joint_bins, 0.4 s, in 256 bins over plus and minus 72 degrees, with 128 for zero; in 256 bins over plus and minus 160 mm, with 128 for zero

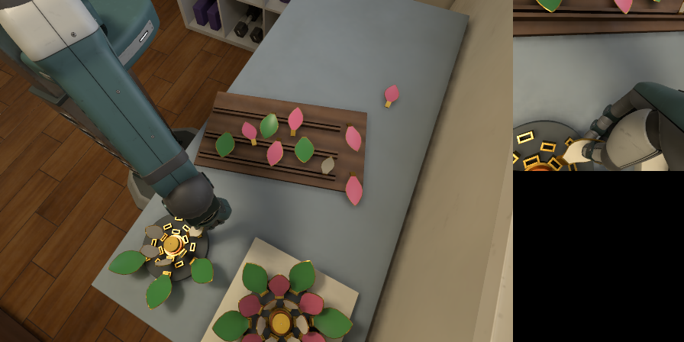R joints 24 47 94 39 -78, 506 -234 103, -36 -48 -80, 48 64 -60, 0, tips 15 40 124, 21 53 125, 4 54 125. Torso joints 686. Base. Camera 701 -266 710, -21 32 -92, 89 46 -4

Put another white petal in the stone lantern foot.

128 129 128 128 128 1 128 128 128 128 128 128 128 128 128 128 128 128 128
